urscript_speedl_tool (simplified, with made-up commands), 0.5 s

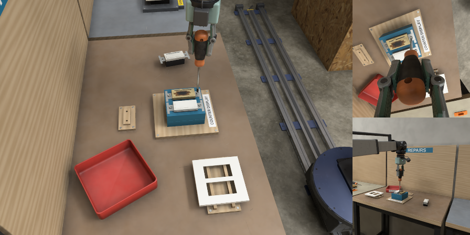R 60 472 613, 0 100 -1, 98 0 -19, 32. Base. Camera 700, 0 77 63, 100 0 0

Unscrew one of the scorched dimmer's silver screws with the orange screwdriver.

speedl(in_tool([0.000, 0.001, 0.016, 0.00, 0.00, 0.06]), a=5)
rq_move(255)
set_base([0.000, 0.000, 0.000])
